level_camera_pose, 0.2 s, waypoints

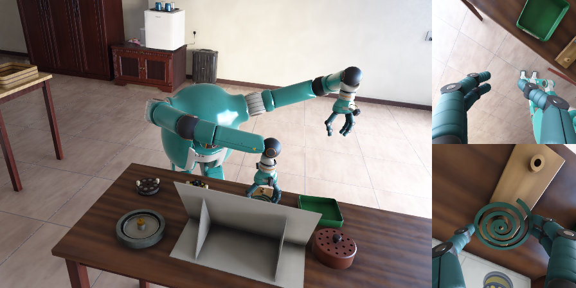R 220 767 979, -1 100 0, 95 1 30, 96, tips 0 -59 146, 12 54 147, -12 53 147. L 529 553 1181, 0 100 0, -96 0 -29, 45, tips 0 32 145, 12 -30 147, -12 -30 147. Base. Camera 1633, 3 47 88, 100 -6 0
R555692495499600500595501530096t500500500i500500500m500500500 L632638545500600500404500471045t500500500i500500500m500500500 B500500500

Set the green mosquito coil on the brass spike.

R555690495499600500595501530080t500506500i500498500m500494500 L632638545500600500404500471046
